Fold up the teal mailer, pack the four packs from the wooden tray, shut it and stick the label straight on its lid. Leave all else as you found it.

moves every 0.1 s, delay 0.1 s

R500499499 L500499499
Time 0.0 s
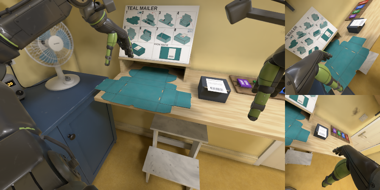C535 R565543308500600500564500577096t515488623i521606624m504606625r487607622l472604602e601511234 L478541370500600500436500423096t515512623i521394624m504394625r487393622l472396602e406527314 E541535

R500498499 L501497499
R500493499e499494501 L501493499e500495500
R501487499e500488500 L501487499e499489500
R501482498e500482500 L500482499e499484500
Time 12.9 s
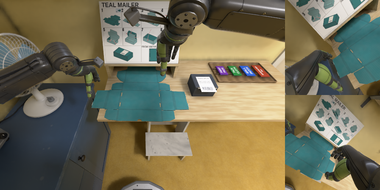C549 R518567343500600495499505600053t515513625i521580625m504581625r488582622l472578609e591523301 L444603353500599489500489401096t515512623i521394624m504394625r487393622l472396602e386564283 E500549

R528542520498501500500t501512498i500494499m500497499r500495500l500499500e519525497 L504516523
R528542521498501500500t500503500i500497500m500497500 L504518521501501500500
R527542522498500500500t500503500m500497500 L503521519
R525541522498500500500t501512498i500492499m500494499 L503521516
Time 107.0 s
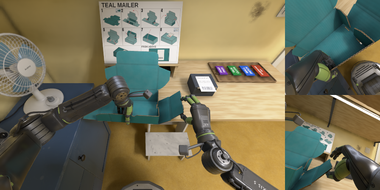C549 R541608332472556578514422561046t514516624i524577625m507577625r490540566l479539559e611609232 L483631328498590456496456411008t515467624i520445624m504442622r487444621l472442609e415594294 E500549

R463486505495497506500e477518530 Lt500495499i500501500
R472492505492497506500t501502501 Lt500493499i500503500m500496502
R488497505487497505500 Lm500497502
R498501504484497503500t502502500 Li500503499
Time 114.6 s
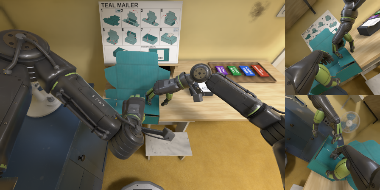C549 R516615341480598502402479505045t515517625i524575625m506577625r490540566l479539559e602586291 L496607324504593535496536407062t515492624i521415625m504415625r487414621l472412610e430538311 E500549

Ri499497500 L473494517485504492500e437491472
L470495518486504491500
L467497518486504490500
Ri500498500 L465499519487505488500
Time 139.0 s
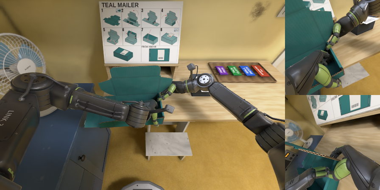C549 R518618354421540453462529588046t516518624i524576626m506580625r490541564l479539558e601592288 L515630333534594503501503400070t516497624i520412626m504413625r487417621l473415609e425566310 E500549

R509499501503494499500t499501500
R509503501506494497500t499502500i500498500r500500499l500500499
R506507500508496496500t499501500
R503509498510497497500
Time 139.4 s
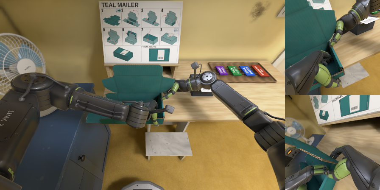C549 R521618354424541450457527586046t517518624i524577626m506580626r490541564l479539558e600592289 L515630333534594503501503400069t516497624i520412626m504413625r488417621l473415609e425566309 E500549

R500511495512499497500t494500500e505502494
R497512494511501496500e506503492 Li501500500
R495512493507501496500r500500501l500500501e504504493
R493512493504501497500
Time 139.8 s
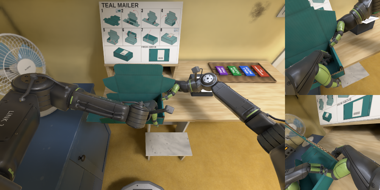C549 R522620355427552456456513589044t528518624i524578626m506578625r490541563l479539557e602592287 L515631333534594503500503400069t516496624i521412626m504413625r487417621l473415609e425566310 E500549

hold
hold
R495510494
hold
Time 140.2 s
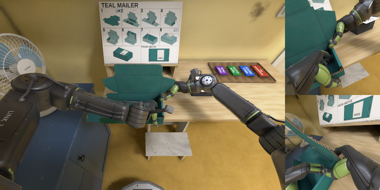C549 R522621355427554459458512590044t530519624i524578626m506578625r490541564l479539558e602592286 L515630333534594503501503400068t515496624i521412626m504413625r487417621l473415609e425566310 E500549

R495510494500499498500
R496506495498501498500 L500502499
R497502495497504498500 L500503499
R499500495497510499500 L500504499i500499500
R502500496496515499500
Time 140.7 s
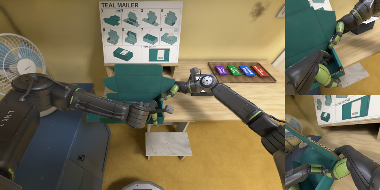C549 R522620355425553461463516592044t526519624i524578626m506578625r490541564l479539558e603591286 L515631333534594503501503400069t515496624i521412626m504413625r487418621l473415609e425566310 E500549

R504500496497518499500t491499500
R506500497498519499500
R506501497498519500500
R505501496499519500500i500501500r500500501
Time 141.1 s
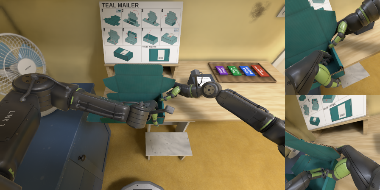C549 R523620355417552480489521597043t521519624i524575626m506578625r490541564l479539558e611589280 L516631333534594503501503400069t515496624i521411626m504413625r488418621l473415609e426566310 E500549

R505501495499518500500t493498500m500499500r500500502l500500502
R504501494499518500500t492498500
R504502494498519501500t491498500
R504502494498519501500t491498500m501498500
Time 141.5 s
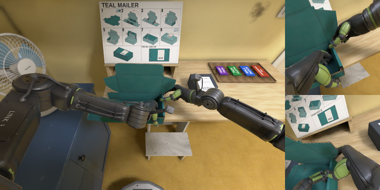C549 R525620354415552503517522596045t519518624i524576626m506579626r490541566l478539560e615588275 L516631333534594503500503400069t515496624i521411626m504413625r488417621l473415609e426566310 E500549

R504502494497519501500t490498500
R504503494495518502500t490498500
R503504494492516504500t490498500
R503504494490514505500t490498499
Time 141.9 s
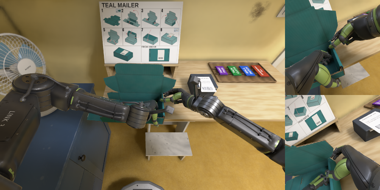C549 R527620353417550523541529586045t518517625i524576626m507576626r490541566l478539560e613597269 L516631333534594503500503400069t515496624i521411626m504413625r488417621l473415609e426566310 E500549

R502503495493508503500t489499499
hold
R500502498
R500502498500500500500t491501499
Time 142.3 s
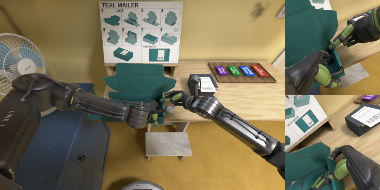C549 R528620353417549528549537579047t515515625i524576626m507576626r490541566l478539560e611599268 L516631333534594503500503400069t515496624i521411626m504413625r488417621l473415609e426566310 E500549

R500502498
R500502497499500500500t491502499
R500503492494501504500e505496499
R501505485488502508500
R501504482488500507500t492502499
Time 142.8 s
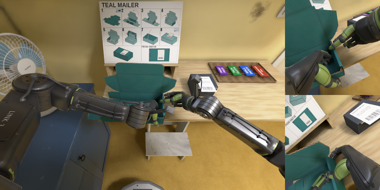C549 R528621351416547526548545575046t514515625i524576626m507576626r490541566l478539560e611599268 L516630333534594503500504400069t515496624i521411626m504413625r488417621l473415609e426566310 E500549

R500503482491497505500t492503498
R499502483495493503500
R499502485497491502500t494503499 L499502499498500500500
R498502488498490501500t494503499 L501499500495502501500
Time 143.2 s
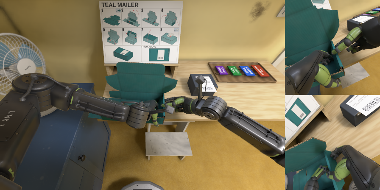C549 R527621344411544516541556572047t513516624i524579626m507576626r490541566l478539560e615596266 L516630333534594503500503400069t515496624i521411626m504413625r488417621l473415609e426566310 E500549

R497501492500490500500i499496499 L503495501491504502500
R497500496500491500500t494504499 L506492502490503502500
R498500498500493500500t494504499i499494499 L508490502491501501500e508485504
R498500498500495500500 L508491502491501500500
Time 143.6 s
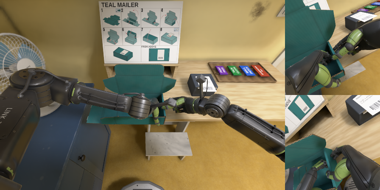C549 R527621342410543505532557576047t514516624i524579625m507576626r490541566l478539560e616593266 L517629333532594491497492400069t515496624i521411626m504413625r487417621l473415609e427563310 E500549

R497500498500496500500i500494500 L507492501493501500500
Rt496504500 L505494501496500500500
Ri500493500 L503496500
Rt497503500
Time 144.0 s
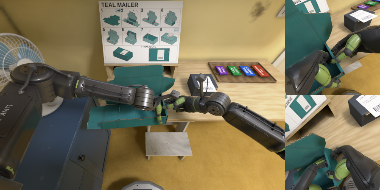C549 R527621342410544502529557577046t513517624i524579626m507576626r490541566l478539560e617592267 L520627334531594483498483401070t515497624i519411626m504413625r487417621l473415609e429559311 E500549

Ri500492499
hold
R496502496t498502500i499491499 L501498499
R496503496
R496505496i499491499 L501499499
R496506496t498503499i499491499
R496506496t497503499 L501500499
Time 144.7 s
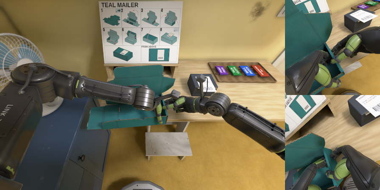C549 R527622342410544502529557577046t515516625i524577625m507576626r490541566l478539560e617592267 L520627334531594483498483401070t515497624i519411625m504413625r487417621l473415609e429559312 E500549

R496507497t496504499 L501501499
R496508497 L501501499
R496508496t494506499 L501501499
Rt493508499i499496500
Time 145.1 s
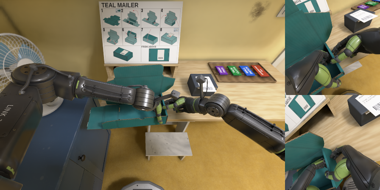C549 R528623343410543502529557577047t517513624i524574625m507576626r490541566l478539560e617592267 L520627334531594484498484401070t515497624i519411625m504413625r487417621l473415609e429560312 E500549

Rt492509499i499497500
Rt492510499i499498500
Rt491511499i500499500
R496506496
R497507496t490512498i500500501 L499500498
